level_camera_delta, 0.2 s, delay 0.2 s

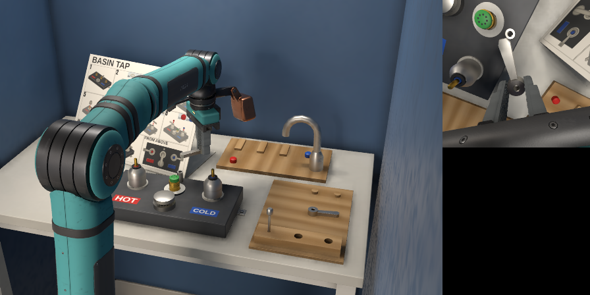R -51 706 1310, 0 100 0, -43 0 90, 24. Camera 837, 0 47 88, 100 0 0

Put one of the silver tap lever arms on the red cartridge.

R422483491499542501476
